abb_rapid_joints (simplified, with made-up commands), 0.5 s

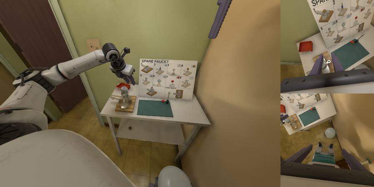R joints 151 -3 -111 48 151 -115 54, 372 2 506, 0 0 -100, 0 -100 0, 128. L joints 67 77 -53 107 -111 80 38, 533 444 196, 53 10 -84, 19 -98 -1, 34. Torso joints 395. Base. Head 38 37. Camera 138 54 515, 63 49 -60, 62 -79 0
T_ROB_R: MoveAbsJ [150.6,-3.3,-110.7,47.6,150.8,-115.0,53.6], v10, fine, tool0;
T_ROB_R: g_MoveTo 128.0;
T_ROB_L: MoveAbsJ [66.9,76.7,-52.5,107.4,-111.1,80.4,38.4], v10, fine, tool0;
T_ROB_L: g_MoveTo 34.5;
Set_torso [394.7];
Set_base [0.0,0.0,0.0];
Set_head [38.1,36.9];

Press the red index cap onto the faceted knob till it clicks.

T_ROB_L: MoveAbsJ [64.9,68.2,-53.6,98.1,-106.5,71.9,16.0], v200, fine, tool0;
Set_base [0.1,0.2,0.0];
Set_head [38.1,36.8];
